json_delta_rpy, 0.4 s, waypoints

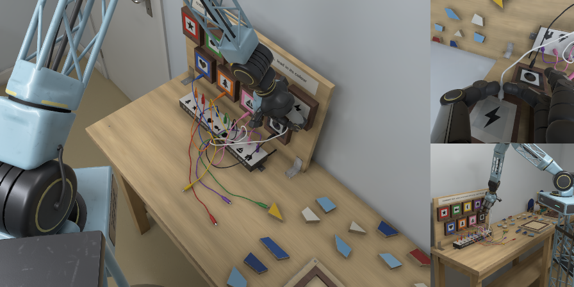R 428 -575 244, 0 -45 -89, 75 59 -30, 4, tips 0 -16 158, 30 94 176, 0 11 161, -30 94 177. Base. Camera -302 -284 1156, 60 -6 -80, -10 -99 0

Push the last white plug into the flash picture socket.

{"arm": {"position": {"x": 1.4, "y": 1.7, "z": 0.0}, "grip": 0.00, "thumb": {"thumb_x": 0.0, "thumb_y": 9.0, "thumb_z": -5.5}, "index": {"index_x": 0.0, "index_y": -0.2, "index_z": 0.2}, "middle": {"middle_x": 0.0, "middle_y": -13.5, "middle_z": -8.1}, "ring": {"ring_x": 0.0, "ring_y": -0.5, "ring_z": 0.0}}}
